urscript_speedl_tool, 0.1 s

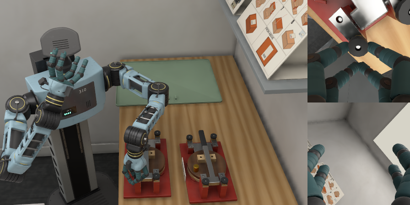R -281 655 1060, 36 -75 55, -42 -66 -62, 99, tips 19 -58 131, 19 58 131, -19 58 131, -19 -58 131. L -81 1158 960, -4 100 -6, 82 0 -58, 21, tips 19 18 131, 19 -20 130, -19 -5 131, -19 5 131. Base. Camera 1282, 0 63 78, 100 0 0

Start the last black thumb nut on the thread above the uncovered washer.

speedl(in_tool([0.000, 0.000, 0.000, 0.00, 0.00, 0.00]), a=5) # right
rq_move(28) # right
set_thumb([0.000, 0.000, 0.000]) # right
set_index([0.000, 0.000, 0.000]) # right
set_middle([0.000, 0.000, 0.000]) # right
set_ring([0.000, 0.000, 0.000]) # right
speedl(in_tool([-0.003, -0.047, 0.000, 0.16, 0.03, 2.22]), a=5) # left
rq_move(235) # left
set_thumb([0.000, 0.071, 0.020]) # left
set_index([0.000, -0.111, 0.030]) # left
set_middle([0.000, -0.101, 0.040]) # left
set_ring([0.000, 0.101, 0.040]) # left
set_base([0.000, 0.000, 0.00])
